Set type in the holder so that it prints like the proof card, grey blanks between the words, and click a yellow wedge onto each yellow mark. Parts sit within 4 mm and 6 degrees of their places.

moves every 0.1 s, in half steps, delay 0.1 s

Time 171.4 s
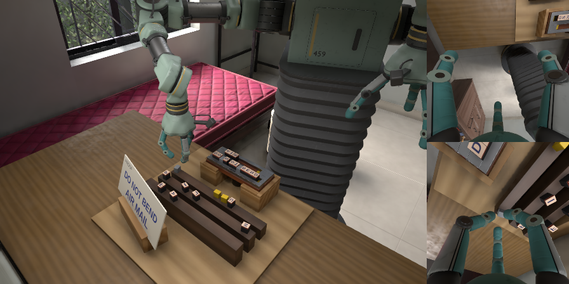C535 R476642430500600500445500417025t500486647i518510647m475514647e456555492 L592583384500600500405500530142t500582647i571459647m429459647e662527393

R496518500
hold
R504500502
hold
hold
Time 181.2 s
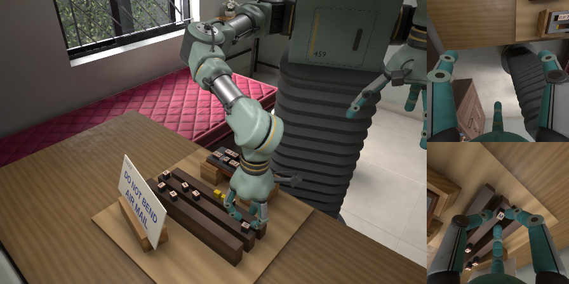C535 R521641372500600500446500416026t500481647i519511647m480511647e494561434 L592583384500600500405500530142t500582647i571459647m429459647e662527393

hold
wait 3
R498498504
hold
hold
hold
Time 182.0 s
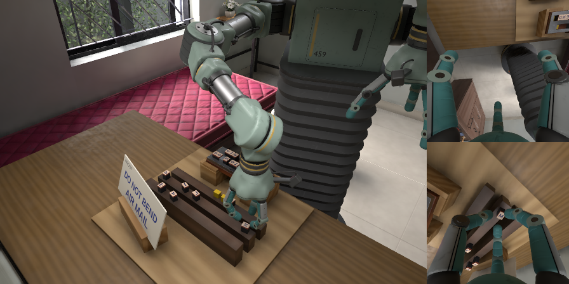C535 R521641372500600500446500416026t500481647i519511647m480511647e494561434 L592583384500600500405500530142t500582647i571459647m429459647e662527393

R501506503500498500500
R500516504500496500500
R500522504
R499522502
R501516503500498500500
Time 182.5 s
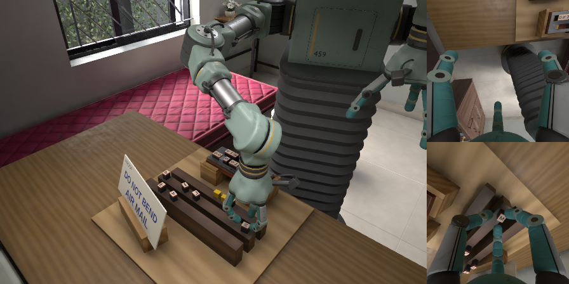C535 R521644372500600500447500415026t500481647i519511647m480511647e494563434 L592583384500600500405500530142t500582647i571459647m429459647e662527393

R501512503
hold
hold
hold
Rt500506501i496498501m505498501
hold
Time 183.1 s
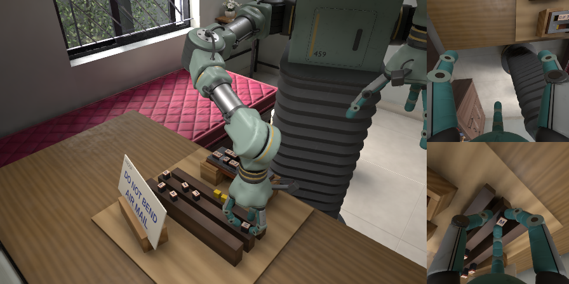C535 R521647372500600500448500415026t500481647i519511647m480511647e495565434 L592583384500600500405500530142t500582647i571459647m429459647e662527393

Rt500507500i495497500
Rt500507499i493496499m506496499
Ri492496498m507496498
Ri492496497m508496497
Ri493498498m507498498
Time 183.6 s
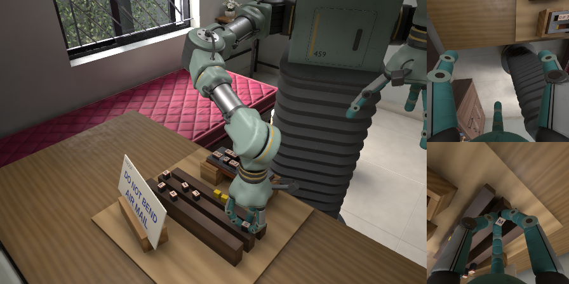C535 R521647372500600500448500415012t500491647i515507648m485507648e495565434 L592583384500600500405500530142t500582647i571459647m429459647e662527393

Rt500501499i493499497m507499498
Rt500502498
hold
hold
hold
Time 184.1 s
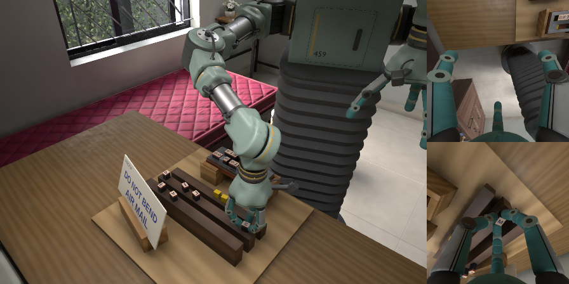C535 R521647372500600500448500415011t500492646i515507648m485507648e495565434 L592583384500600500405500530142t500582647i571459647m429459647e662527393

R500482504
R502466510498506499500
R504450530497532497500
R511446557494564493500
R514450580491588492500e429490559 Le496502500
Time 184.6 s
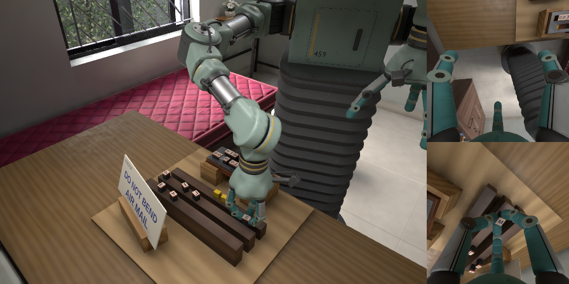C535 R522641374501600499439500421011t500492646i515507648m485507648e492562435 L592583384500600500405500530142t500582647i571459647m429459647e662527393

R515458593488598493500e426500566
R517470603487602494500e433512565
R518478606487604494500e444514559
R521486609486604496500
R522492612487606499500
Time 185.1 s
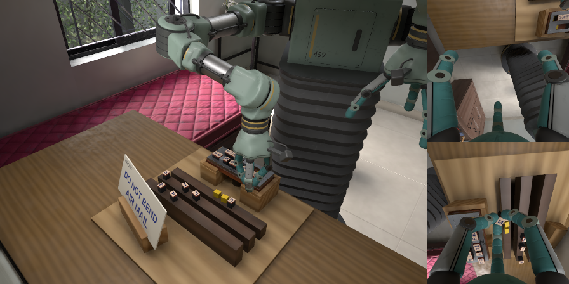C535 R525634395501599488401499484011t500492646i515507648m485507648e477561449 L592583384500600500405500530142t500582647i571459647m429459647e662527393

R523494608488604502500
R522498601488602503500
R518506586489588504500
R515512567491572505500
R509516545496548505500
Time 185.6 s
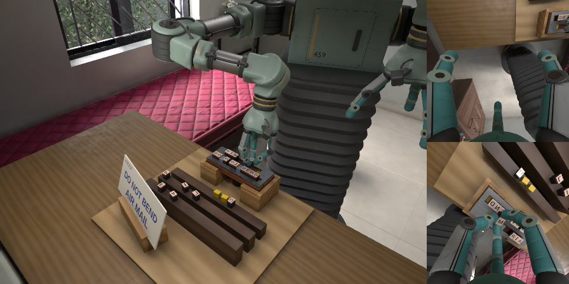C535 R529634416488598482416499555011t500492646i515507648m485507648e472565455 L592583384500600500405500530142t500582647i571459647m429459647e662527393

R505520524499526502500
R502516510
hold
hold
hold
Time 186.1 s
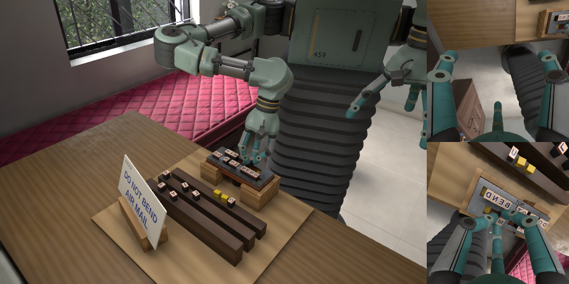C535 R529638421484597484426499568011t500492646i515507648m485507648e474568453 L592583384500600500405500530142t500582647i571459647m429459647e662527393

R498500504503500503500
R495502507507500505500
R488502512
R481500518
R478498521
R480498522
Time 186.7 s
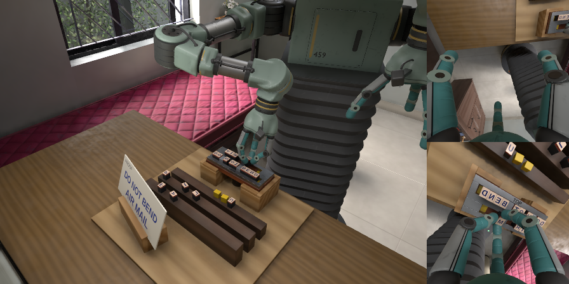C535 R527638422482597487426495568011t500492646i515507648m485507648e474568454 L592583384500600500405500530142t500582647i571459647m429459647e662527393

R486498518
R490498513
R497502507
R500506504499500502500
R507506505
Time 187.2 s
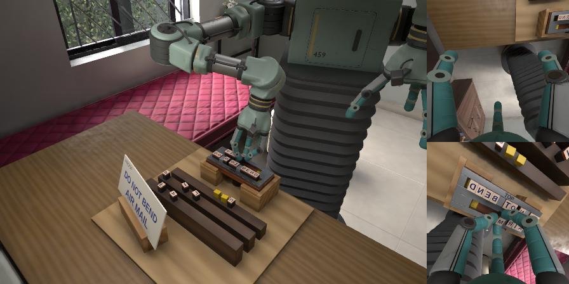C535 R524639425482597486426495567011t500492646i515507648m485507648e471568458 L592583384500600500405500530142t500582647i571459647m429459647e662527393

R508502508500500500500
R507498505507500494500
R501498503514500487500
R497498497519500482500
R495500496519500480500
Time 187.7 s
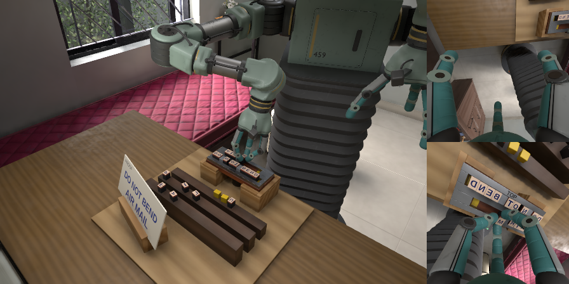C535 R525640426484598490426495567011t500492646i515507648m485507648e470569458 L592583384500600500405500530142t500582647i571459647m429459647e662527393

R497500497
R496500498504500495500
R499500502499500502500
hold
hold
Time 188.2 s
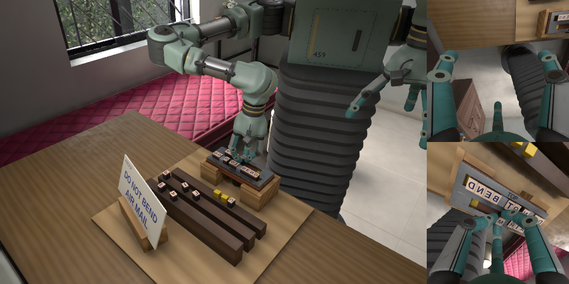C535 R524640425492600498426496567011t500492646i514507648m485507648e469570461 L592583384500600500405500530142t500582647i571459647m429459647e662527393

hold
Rt500494500i505503500m495503500
Rt500494499
Rt500494499i504503499m496503499
Rt500497500i503501500m495503500
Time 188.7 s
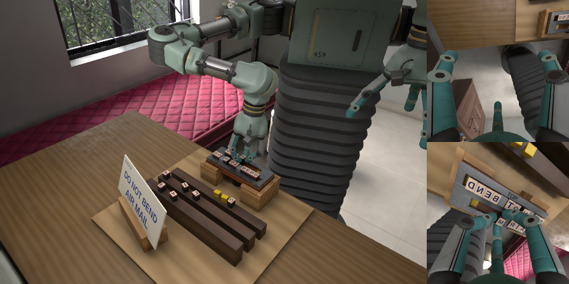C535 R524640426492600498426495567018t500488646i517509648m482509648e469570461 L592583384500600500405500530142t500582647i571459647m429459647e662527393

Rt500500501i503501501
Ri502500502m498501501
Ri500498502
Ri499497501
Ri500497501
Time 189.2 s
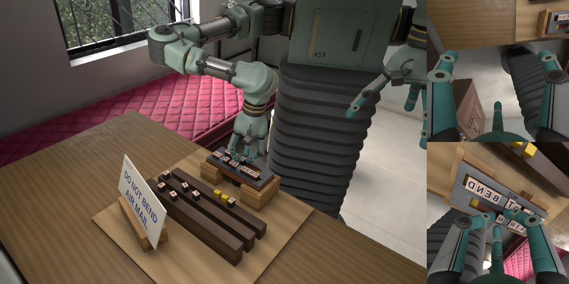C535 R524640426492600498426495567023t500486646i518509648m477512649e469570461 L592583384500600500405500530142t500582647i571459647m429459647e662527393

hold
Ri502501500
Ri503503499
Ri503505499
Ri503505499
R500492500i503505500
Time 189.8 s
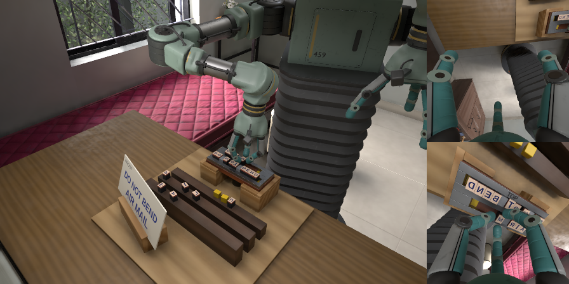C535 R524640426492600498426495567023t500486646i517509647m478511649e469570461 L592583384500600500405500530142t500582647i571459647m429459647e662527393

R495480496500498500500i503503502
R480470485500486500500i501499502
R451472468501456498500i498494501
R420480448502426496500i498494500
R396488434502408494500t500499501i499498499m500501499
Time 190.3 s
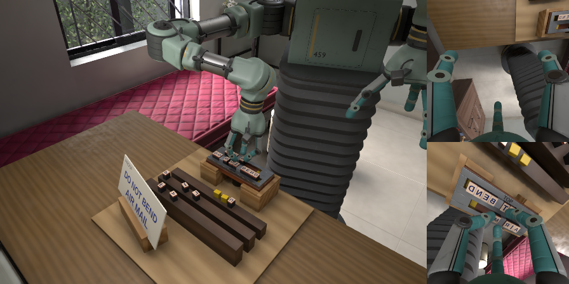C535 R521637423492600497420495559024t500486646i519511649m478511649e467566463 L592583384500600500405500530142t500582647i571459647m429459647e662527393

R385492427504404495500i500502499m499502499
R383494424504404495500m499502499
R384496424503406497500t500499500i500502499m499501499
R390498427503410497500
R396498432503414499500m500500499
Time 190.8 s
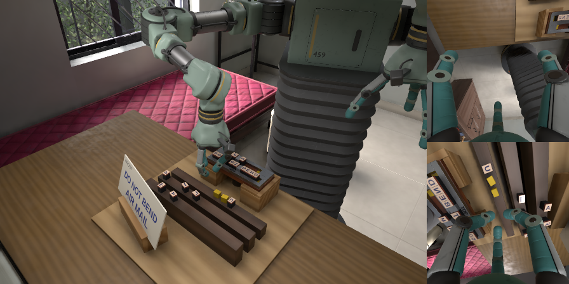C535 R496636407499600497400499493025t500485647i518510647m477513648e464560469 L592583384500600500405500530142t500582647i571459647m429459647e662527393

R413500443504424502500
R430502455502436501500
R459508474502460501500
R481514488499480502500
R498510499499494502500
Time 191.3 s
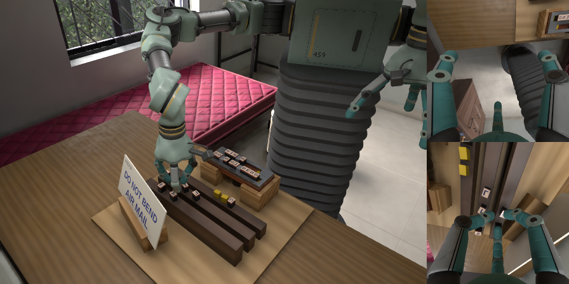C535 R477637395501600500417501444025t500485647i518510647m477513647e467559463 L592583384500600500405500530142t500582647i571459647m429459647e662527393

hold
R503498503
hold
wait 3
R504498502
hold
